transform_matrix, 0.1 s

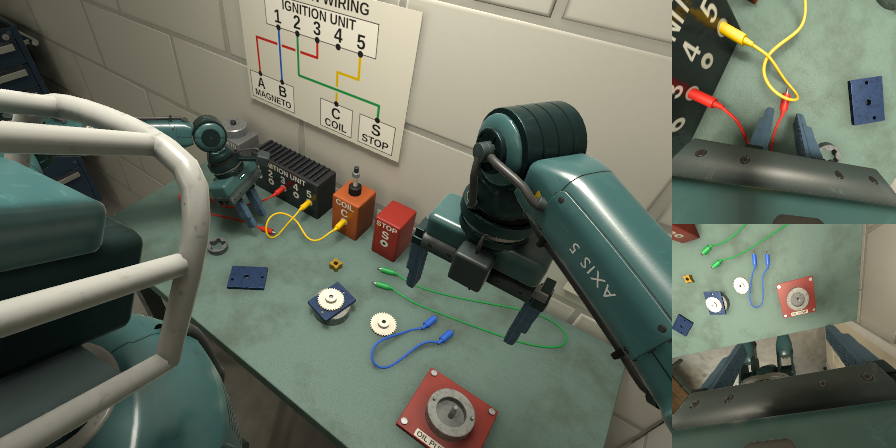R 360 -210 286, 0 0 -100, 0 -100 0, 110. L 480 276 41, 11 -36 -93, -97 -25 -1, 28. Base. Camera 56 -249 665, 58 42 -70, 61 -80 3
right matrix: 1.000 0.000 0.001 0.360 0.000 -1.000 0.000 -0.210 0.001 0.000 -1.000 0.286; gripper: 0.110
left matrix: 0.228 -0.968 0.105 0.480 -0.898 -0.251 -0.361 0.276 0.375 -0.012 -0.927 0.041; gripper: 0.028
base: 0.000 0.000 0.000

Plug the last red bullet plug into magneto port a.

left matrix: 0.229 -0.968 0.105 0.483 -0.898 -0.252 -0.360 0.268 0.375 -0.012 -0.927 0.024
